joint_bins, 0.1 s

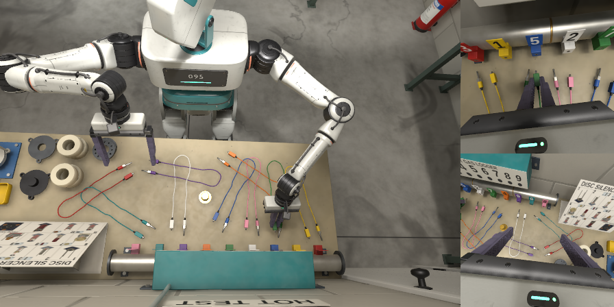R joints 122 53 -84 125 99 -96 72, 415 -197 377, 44 1 -90, 2 -100 0, 128. L joints 85 55 -104 94 66 -54 51, 586 317 73, 43 1 -90, 3 -100 0, 15. Torso joints 357. Base. Camera 671 28 1214, -32 9 -94, 2 100 9

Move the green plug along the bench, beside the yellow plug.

128 128 128 128 128 128 128 255 126 133 129 124 129 129 129 0 128 128 128 128
